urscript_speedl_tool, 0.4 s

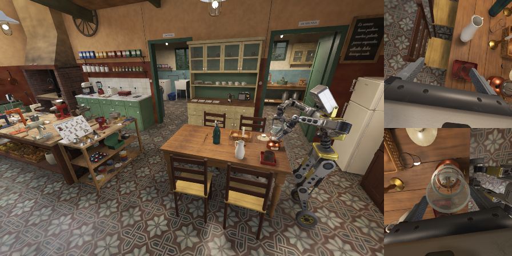R 970 776 1709, 0 100 0, 97 0 -24, 99. L 751 686 1283, -49 85 20, 37 0 93, 110. Base. Camera 1084, -1 41 91, 100 3 0

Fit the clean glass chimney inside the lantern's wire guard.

speedl(in_tool([0.000, 0.001, 0.137, 0.00, 0.00, 0.00]), a=5) # right
rq_move(43) # right
speedl(in_tool([0.000, 0.000, 0.000, 0.00, 0.00, 0.00]), a=5) # left
rq_move(0) # left
set_base([0.000, 0.000, 0.000])
